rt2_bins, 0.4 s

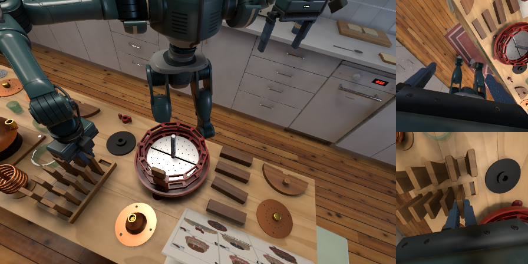R 435 -434 127, 0 -1 -100, -75 66 -1, 11. L 386 157 405, 0 0 -100, 0 -100 0, 110. Base. Camera 784 -262 653, -53 28 -80, 33 94 11

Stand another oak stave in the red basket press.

0 140 149 189 129 129 151 255 128 128 128 128 128 128 0 128 128 128
